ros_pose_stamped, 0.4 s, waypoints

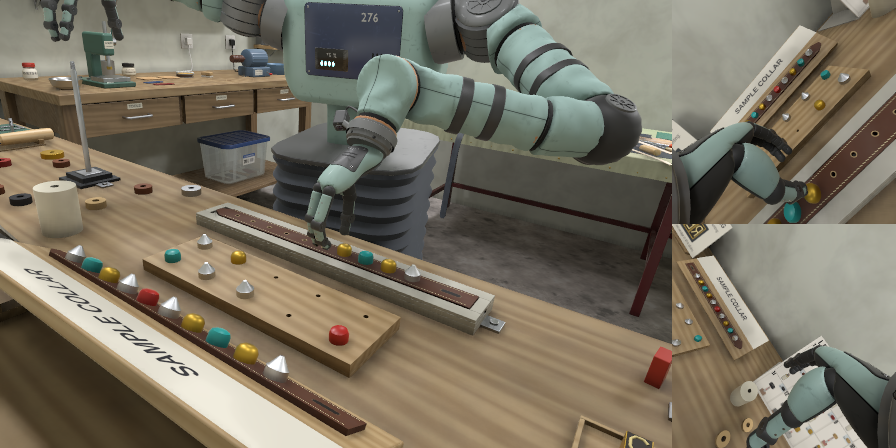R 441 -276 276, 0 0 -100, 100 0 0, 81, tips 13 -10 103, 18 89 104, 3 90 105. L 470 113 59, 0 0 -100, -97 26 0, 37, tips 13 -14 105, 20 -64 105, 6 -64 105. Camera 981 290 299, -87 -30 -39, -34 94 6
right_pose: {position: {x: 0.4410, y: -0.2762, z: 0.2761}, orientation: {x: -0.707, y: -0.707, z: 0.001, w: 0.001}}
right_gripper: {position: 0.0806}
right_thumb: {thumb_x: 0.0126, thumb_y: -0.0103, thumb_z: 0.1033}
right_index: {index_x: 0.0178, index_y: 0.0890, index_z: 0.1043}
right_middle: {middle_x: 0.0034, middle_y: 0.0896, middle_z: 0.1053}
left_pose: {position: {x: 0.4702, y: 0.1133, z: 0.0595}, orientation: {x: -0.610, y: 0.793, z: 0.002, w: 0.000}}
left_gripper: {position: 0.0371}
left_thumb: {thumb_x: 0.0128, thumb_y: -0.0143, thumb_z: 0.1047}
left_index: {index_x: 0.0204, index_y: -0.0641, index_z: 0.1054}
left_middle: {middle_x: 0.0056, middle_y: -0.0640, middle_z: 0.1054}

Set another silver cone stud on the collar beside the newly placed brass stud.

right_pose: {position: {x: 0.4415, y: -0.2771, z: 0.2756}, orientation: {x: -0.707, y: -0.707, z: 0.001, w: 0.001}}
left_pose: {position: {x: 0.5866, y: 0.0515, z: 0.0575}, orientation: {x: -0.610, y: 0.793, z: 0.001, w: 0.000}}
left_gripper: {position: 0.0372}
left_thumb: {thumb_x: 0.0129, thumb_y: -0.0146, thumb_z: 0.1047}
left_index: {index_x: 0.0203, index_y: -0.0639, index_z: 0.1054}
left_middle: {middle_x: 0.0052, middle_y: -0.0639, middle_z: 0.1054}
